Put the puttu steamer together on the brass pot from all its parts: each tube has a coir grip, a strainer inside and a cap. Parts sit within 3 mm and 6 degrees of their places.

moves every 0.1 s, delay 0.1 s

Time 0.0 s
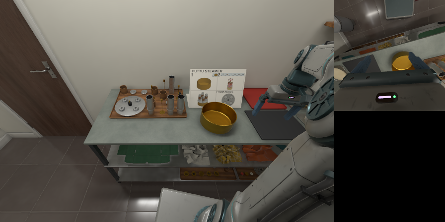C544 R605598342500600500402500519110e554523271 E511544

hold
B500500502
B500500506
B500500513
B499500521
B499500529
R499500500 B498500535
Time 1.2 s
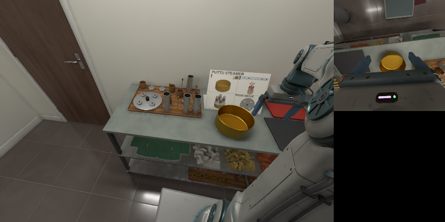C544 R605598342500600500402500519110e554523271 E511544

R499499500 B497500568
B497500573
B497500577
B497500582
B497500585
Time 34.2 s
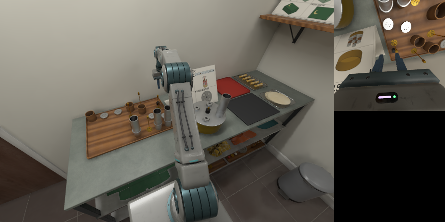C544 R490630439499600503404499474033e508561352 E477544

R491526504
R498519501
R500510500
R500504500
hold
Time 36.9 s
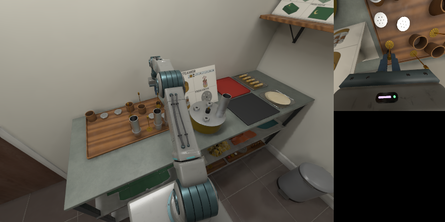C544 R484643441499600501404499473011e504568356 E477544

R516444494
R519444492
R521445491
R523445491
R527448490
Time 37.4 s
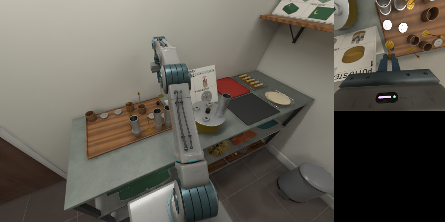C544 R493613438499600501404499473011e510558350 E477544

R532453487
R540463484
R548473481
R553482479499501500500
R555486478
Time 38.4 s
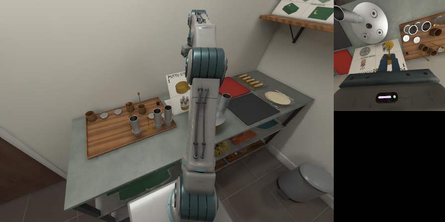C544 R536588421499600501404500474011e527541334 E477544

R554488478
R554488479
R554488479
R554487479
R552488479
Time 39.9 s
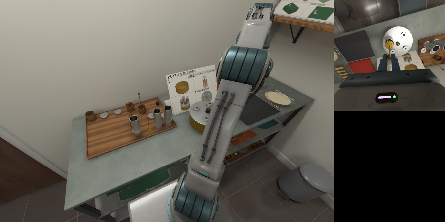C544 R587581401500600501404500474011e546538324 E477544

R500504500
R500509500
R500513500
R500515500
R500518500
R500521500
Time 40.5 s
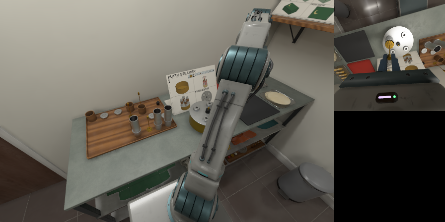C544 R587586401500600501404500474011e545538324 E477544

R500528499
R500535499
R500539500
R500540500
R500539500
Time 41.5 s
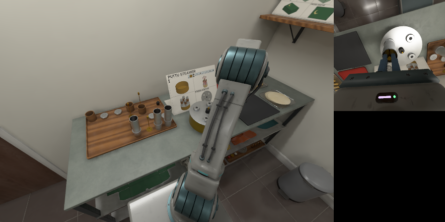C544 R587618401500600501404500474011e546539325 E477544

R500505500
hold
hold
hold
hold
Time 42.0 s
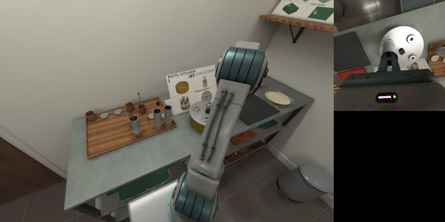C544 R587621401500600501404500474011e546539326 E477544

R500500500500500500510
R500500500500500500505
hold
hold
R500496500
R500490500
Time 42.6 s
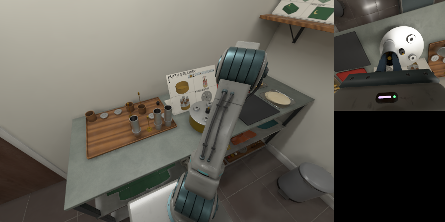C544 R587621401500600501404500474016e546539326 E477544

R499479500
R497466501
R487463507501503500500
R471471515501508499500
R456485523502513499500
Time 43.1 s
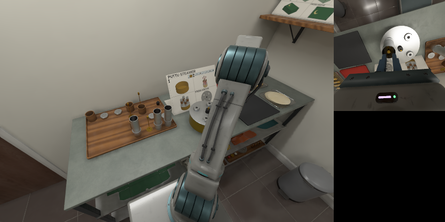C544 R586610402500600501403500475016e544538324 E477544

R449496526502515500500
R448501526503515500506
R448503526503515500500
R447504527503515499507
R447504527503515499500
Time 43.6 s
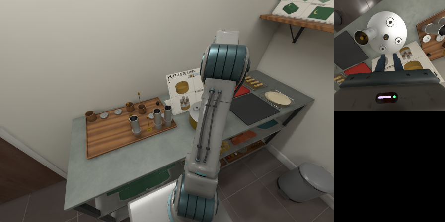C544 R562606414501600505400501499022e534537327 E477544

R448504527503514500506
R448503526503514500500
R448503526503515500506
R447503527503515499500
R447503527503515500507
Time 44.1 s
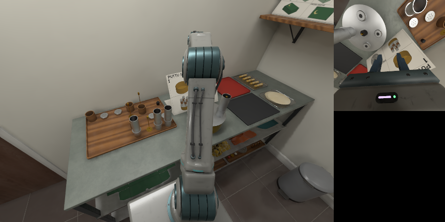C544 R535608427504600508403502525041e523542335 E477544

R447503527503515500500
R448503527503515500500
R448504526503515499500
R448508526503515499500
R449512526503514500500
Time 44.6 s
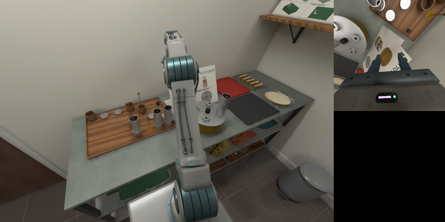C544 R506610442508599511414501551048e507556348 E477544

R456523523502512500500
R465537518502510500500
R475549513502507500500
R483553509502505500500
R488556507501503500500
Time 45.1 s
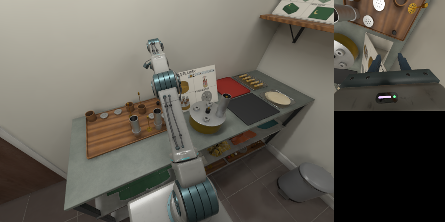C544 R489624450511599513424500565048e499571356 E477544

R489557506501503500500
R490557506501503500500
R492555504
R495551503500501500500
R497542501
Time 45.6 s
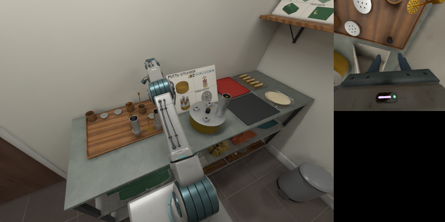C544 R483652453512598513428500569048e494582360 E477544

R499531501
R499520500
R500511500
R500504500
hold
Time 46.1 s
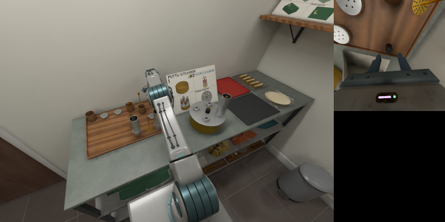C544 R482667454512598513428500570048e493588362 E477544

hold
hold
R500505499
R500512499
R500522499
R499527499
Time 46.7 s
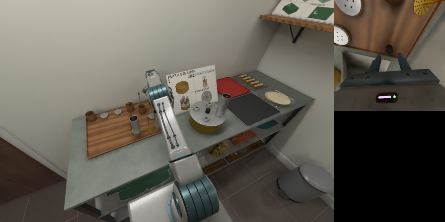C544 R482669453512598513428500570048e493589362 E477544

R500524499
R500516500
hold
R500502500
hold
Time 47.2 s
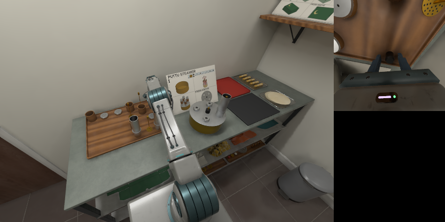C544 R482679453512598513428500570048e492593363 E477544

R500500500500500500460
R500500500500500500460
R500500500500500500470
hold
R500497500
R500491500
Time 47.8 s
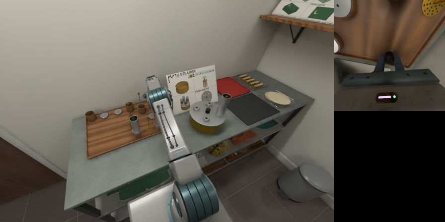C544 R482679453512598513428500570025e492593363 E477544

R500479500
R500465500
R501453499
R502445499
R505442498500501500500
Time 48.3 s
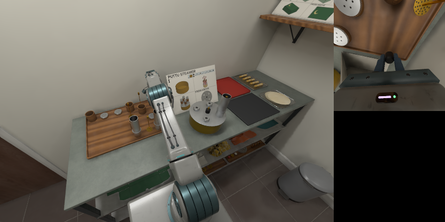C544 R482667453512598513428499570025e493587362 E477544

R507442497
R509442495500501500500
R509442494500501500500
R510442494500502500500
R512443494
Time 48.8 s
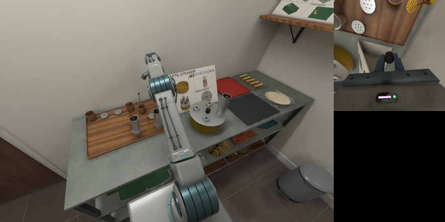C544 R486637452512598513429499571025e496574357 E477544

R518446491500502500500
R525450487499503500500
R535462481499504500500
R543479477500505500500
R550495473500506500500
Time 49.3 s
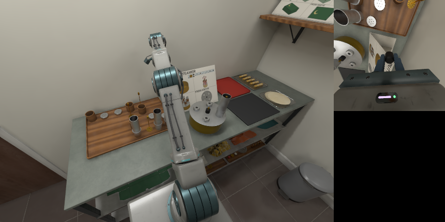C544 R496612446512598512432499574025e502563352 E477544

R551506472500506500500
R551513473499506499500
R550515474499506499500
R551514473500506500500
R551514473500506500500
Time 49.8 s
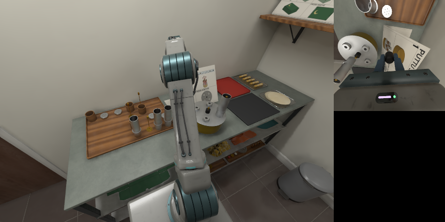C544 R521615433514598511440500580025e510546339 E477544

R551514473500506500500
R550514474500506500500
R550514473500506500500
R551514473499506500500
R550515474499506500500
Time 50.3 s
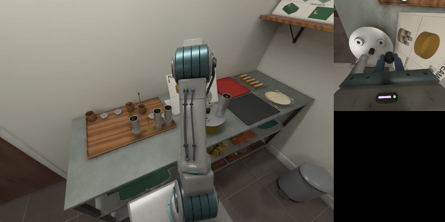C544 R546622420515598510449499586025e518539331 E477544

R547517475500505500500
R540519478500504500500
R529522484500503499500
R517522491500502499500
R507518496
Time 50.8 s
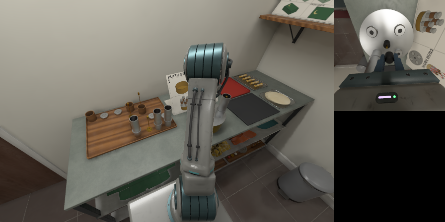C544 R568631409516598508456500590025e525538330 E477544

R502510499500501500500
hold
hold
hold
hold
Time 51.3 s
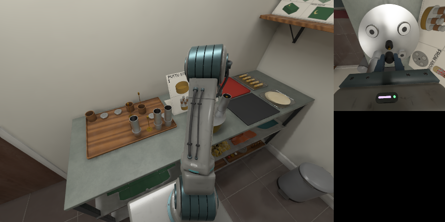C544 R570636408516598508457500590025e526539331 E477544

hold
R499506500
R498511499
R498517500
R499518500
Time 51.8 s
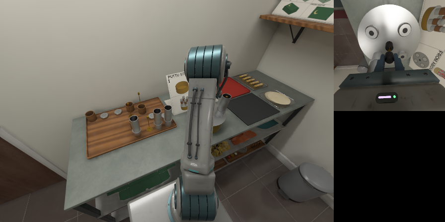C544 R569639408516598508457500590025e526540332 E477544

R500519500
R500517500
R500514500
R500511499
R500506500
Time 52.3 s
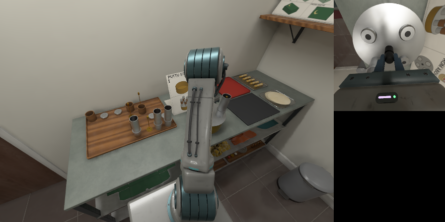C544 R569648408516598508457500590025e527543336 E477544

hold
hold
hold
R500500499500500500517
hold
hold
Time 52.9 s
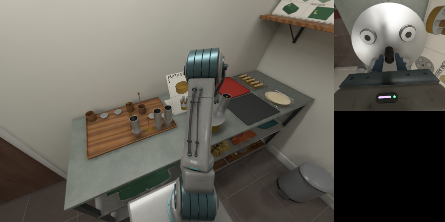C544 R569648408516598508457500590042e527543336 E477544

hold
R500496500
R500490500
R495479499500498500500
R488467497500496500500e498486481
R473466494499491501500
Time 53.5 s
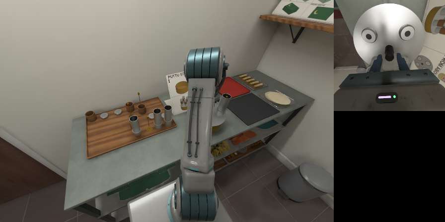C544 R569645407516598508457500590042e526541334 E477544

R457476489498485501500
R444488486497481501503
R440493485497479501500
R440495485497479501506
R440496485497480502500
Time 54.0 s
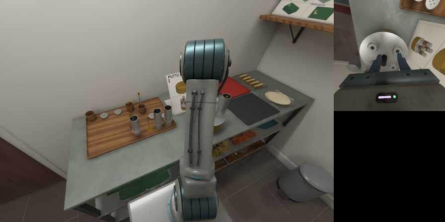C544 R548634402513599509435502576045e521533322 E477544

R440496485497480502506
R441495485497480502500
R440495485497479501506
R440495485497479501500
R440495484497479501507
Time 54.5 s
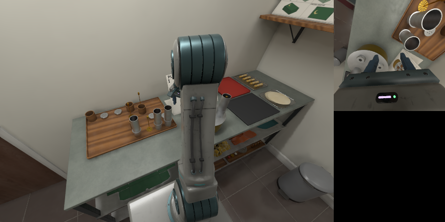C544 R517631395508599508413503549063e515529313 E477544

R441495484497480502500
R440495485497480502500
R440495485497479502500
R440495485498479501500
R440495484498479501500
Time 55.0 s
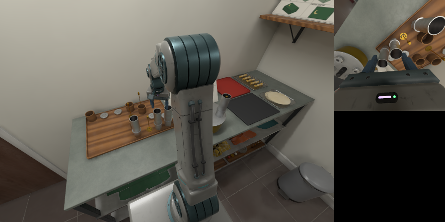C544 R487629387503600505401502515070e510528309 E477544

R440496485497480501503
R442498485497480502500
R450504488497483502500
R463514490498487501500
R478520494499492501500
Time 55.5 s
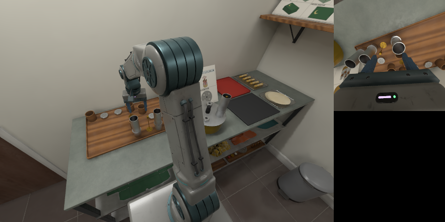C544 R459627379500600501402500480073e502531312 E477544

R490519497
R498511499
hold
hold
hold
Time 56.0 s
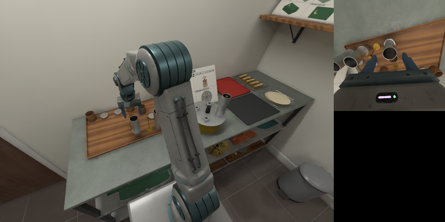C544 R453635378499600500404499473073e499533315 E477544

R500504501
R499509501
R499519501
R499525501
R500528501
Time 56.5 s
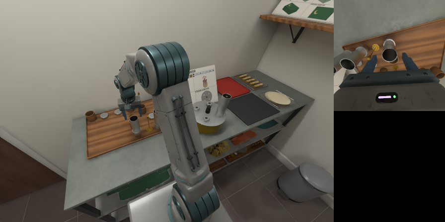C544 R452640378499600500404499473073e498534317 E477544

R500526500
R500519499
R500512500
R500505501
R500502500
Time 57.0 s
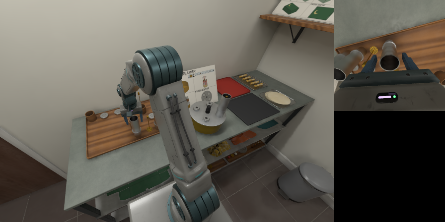C544 R452650378499600500404499474073e495537321 E477544

hold
R500500500500500500460
R500500500500500500460
R500500500500500500460
R500500500500500500490
R500498500500500500490
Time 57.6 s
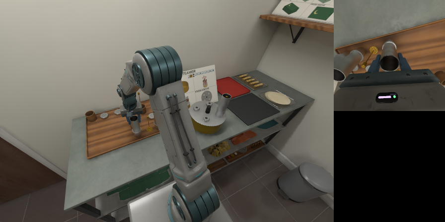C544 R452650378499600500404499474048e495537321 E477544

R500493500500500500490
R501485500
R503470501
R507457503
R513447505
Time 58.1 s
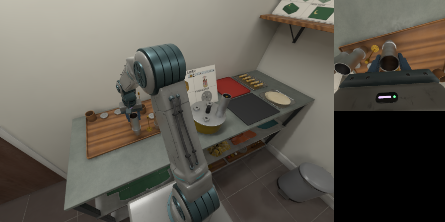C544 R453642378499600500404499473048e497536319 E477544

R518445507
R521444508
R524445509
R528448511
R534454513
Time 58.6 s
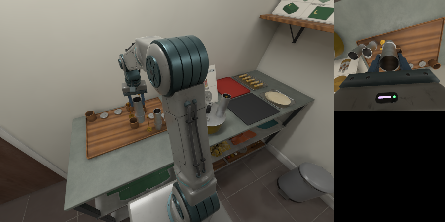C544 R464612383499600500404499473048e507528308 E477544

R543466517
R550479519
R555491521
R556498522
R556502522500500499500
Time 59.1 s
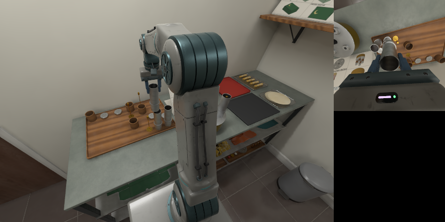C544 R489602392499600500404499473048e513527308 E477544

R557503522
R557502522
R557501521
R556502521
R556502521
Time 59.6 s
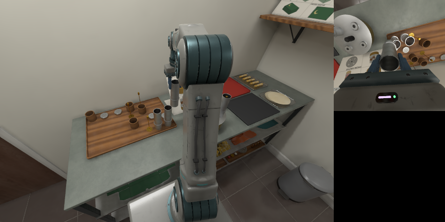C544 R517604403499600500404499473048e519530315 E477544

R556502522
R557502522
R556502522
R556502522
R556502522
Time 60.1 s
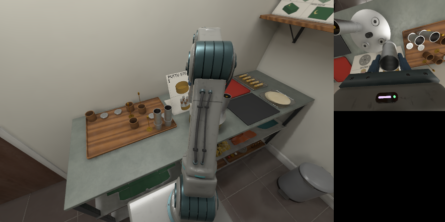C544 R545605414499600500404499473048e528537327 E477544

R556502521
R555503521
R553505520
R543512517
R531518512
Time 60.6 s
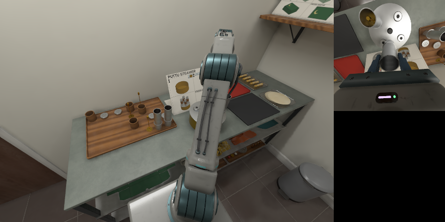C544 R570607423499600500404499473048e539547338 E477544

R515518506
R505513502
R500507500
hold
hold
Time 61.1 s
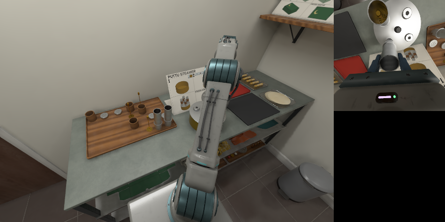C544 R576614426499600501404500473048e543553343 E477544

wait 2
R499503499
R500508499
R500514499
R500517500
R500516499
